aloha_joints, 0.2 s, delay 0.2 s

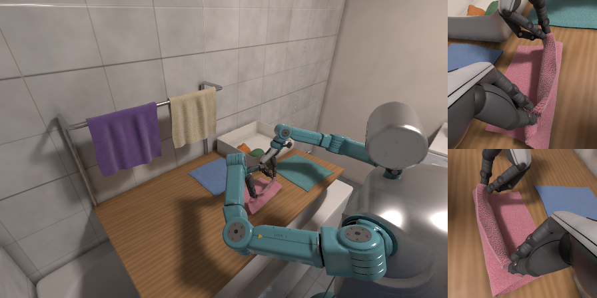R joints 89 28 -64 82 88 -83 12, 555 -82 86, -42 3 -91, 65 70 -28, 0, tips 14 35 126, 20 49 125, 5 51 125. L joints 83 26 -57 86 82 -88 13, 542 79 82, -42 -3 -91, -65 71 28, 1, tips 15 -34 126, 21 -51 126, 4 -48 126. Torso joints 186. Base. Camera 99 693 762, 61 -60 -51, -71 -71 -1
[1.446, 0.462, -0.995, 1.497, 1.438, -1.528, 0.231, 0.01, 0.015, -0.034, 0.126, 0.021, -0.051, 0.126, 0.004, -0.048, 0.126, 1.547, 0.481, -1.123, 1.428, 1.531, -1.452, 0.202, 0.00, 0.014, 0.035, 0.126, 0.020, 0.049, 0.125, 0.005, 0.051, 0.125, 0.186, 0.000, 0.000, 0.000]

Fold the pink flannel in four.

[1.462, 0.400, -1.005, 1.321, 1.459, -1.547, 0.141, 0.00, 0.016, -0.051, 0.121, 0.020, -0.043, 0.123, 0.005, -0.044, 0.124, 1.554, 0.394, -1.130, 1.215, 1.555, -1.476, 0.092, 0.00, 0.016, 0.052, 0.121, 0.020, 0.042, 0.122, 0.005, 0.048, 0.124, 0.186, 0.000, 0.000, 0.000]
